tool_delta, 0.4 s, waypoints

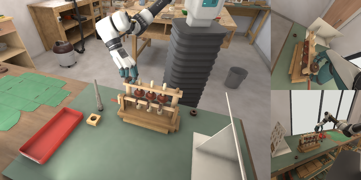R -30 379 533, -1 100 0, 70 1 -71, 41, tips 15 19 124, 24 75 125, 7 74 126, -10 40 66, -21 39 60. Base. Camera 607, 0 65 76, 100 -1 0

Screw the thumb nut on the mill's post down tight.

R499503499499500453488t500505500i500496499m500494499r500500500l500500500 B500500500
